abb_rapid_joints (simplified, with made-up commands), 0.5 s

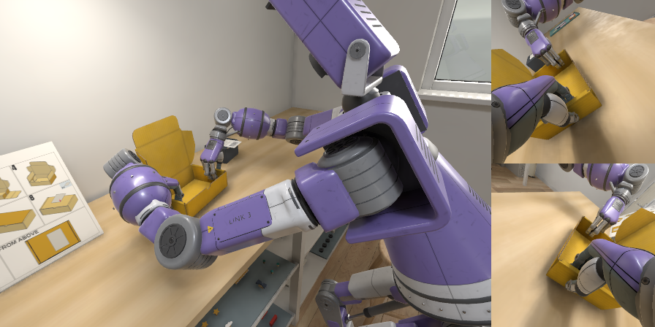R joints 89 29 -46 71 87 -86 -60, 577 -113 40, -1 0 -100, 0 100 0, 4, tips 15 36 124, 23 55 125, 6 55 125, -11 43 56. L joints 88 25 -38 68 80 -90 -62, 587 113 40, -1 1 -100, 0 100 1, 5, tips 14 -45 124, 23 -66 124, 6 -65 124, -10 -44 56. Torso joints 355. Base. Camera 59 561 516, 44 -77 -45, -88 -48 -4
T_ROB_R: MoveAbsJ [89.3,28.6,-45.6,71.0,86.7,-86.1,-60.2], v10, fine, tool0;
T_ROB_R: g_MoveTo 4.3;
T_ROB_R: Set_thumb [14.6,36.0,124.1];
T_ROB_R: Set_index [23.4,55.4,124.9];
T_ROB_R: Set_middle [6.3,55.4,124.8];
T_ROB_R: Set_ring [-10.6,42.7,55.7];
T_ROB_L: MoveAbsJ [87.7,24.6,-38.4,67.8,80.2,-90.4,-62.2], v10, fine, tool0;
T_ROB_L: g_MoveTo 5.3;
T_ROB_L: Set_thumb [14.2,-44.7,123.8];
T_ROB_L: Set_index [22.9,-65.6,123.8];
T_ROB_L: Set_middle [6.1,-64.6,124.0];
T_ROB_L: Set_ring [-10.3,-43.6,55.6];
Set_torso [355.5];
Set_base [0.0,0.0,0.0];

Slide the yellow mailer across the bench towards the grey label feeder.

T_ROB_R: MoveAbsJ [89.3,28.5,-45.6,71.0,86.8,-86.0,-60.2], v10, fine, tool0;
T_ROB_R: g_MoveTo 0.0;
T_ROB_R: Set_thumb [17.5,56.9,116.3];
T_ROB_R: Set_index [21.9,48.1,122.2];
T_ROB_R: Set_middle [6.0,48.4,120.8];
T_ROB_R: Set_ring [-10.6,42.7,55.6];
T_ROB_L: MoveAbsJ [87.8,24.4,-38.4,67.5,80.2,-90.2,-62.0], v20, fine, tool0;
T_ROB_L: g_MoveTo 0.0;
T_ROB_L: Set_thumb [17.7,-63.9,115.9];
T_ROB_L: Set_index [22.8,-64.7,123.6];
T_ROB_L: Set_middle [5.8,-58.7,121.7];
T_ROB_L: Set_ring [-10.2,-43.4,55.3];
Set_base [6.0,-4.9,0.2];
